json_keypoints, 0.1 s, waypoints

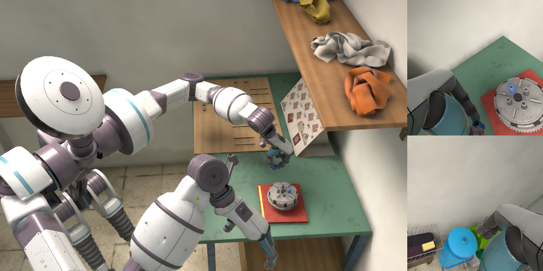R 687 100 458, 0 0 -100, 100 0 0, 119, tips 21 -14 152, 30 130 154, 6 130 155. L 460 624 149, -11 -13 -99, -72 -67 17, 2, tips 22 -42 153, 24 -73 155, 9 -55 79. Base. Camera 959 -335 1351, -50 52 -69, 75 66 -4
{"right": {"points": [686.6, 99.9, 578.3, 617.2, 100.2, 458.2, 756.2, 100.4, 458.3], "thumb": [21.3, -13.6, 151.9], "index": [29.9, 129.6, 153.6], "middle": [5.8, 130.3, 154.5]}, "left": {"points": [473.5, 640.0, 267.6, 452.2, 616.9, 151.2, 468.1, 631.6, 147.5], "thumb": [22.0, -41.9, 153.4], "index": [24.5, -73.1, 155.3], "middle": [8.8, -55.3, 79.2]}, "base": [0.0, 0.0, 0.000]}

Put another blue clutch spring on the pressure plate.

{"right": {"points": [686.4, 100.0, 578.6, 616.9, 100.1, 458.7, 755.9, 100.1, 458.6], "thumb": [21.2, -13.5, 151.9]}, "left": {"points": [496.5, 626.8, 269.2, 477.9, 604.5, 152.3, 491.9, 618.4, 149.1], "thumb": [23.3, -51.0, 151.1], "index": [25.0, -64.1, 152.7], "middle": [8.8, -55.3, 79.1]}, "base": [-0.1, 0.2, 0.000]}
